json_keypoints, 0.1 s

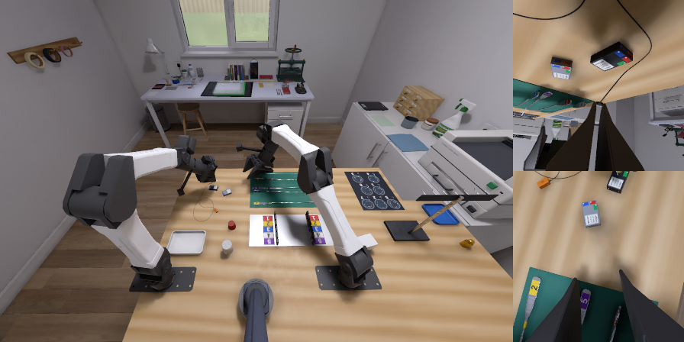R 451 40 956, -20 45 -87, 91 42 0, 44. L 431 191 935, 37 -58 -73, 87 48 6, 7. Camera -79 -1 1517, 70 -1 -72, -1 -100 0
{"right": {"points": [474.8, -14.5, 1060.3, 421.5, 26.2, 955.7, 479.8, 52.8, 956.0]}, "left": {"points": [386.9, 260.7, 1022.6, 442.8, 197.5, 936.2, 419.6, 184.6, 934.7]}}

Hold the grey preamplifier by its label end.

{"right": {"points": [464.7, 21.6, 1051.4, 412.0, 62.5, 946.6, 470.0, 89.8, 947.7]}, "left": {"points": [363.7, 283.3, 1018.6, 412.9, 216.4, 931.3, 392.9, 206.5, 930.5]}}
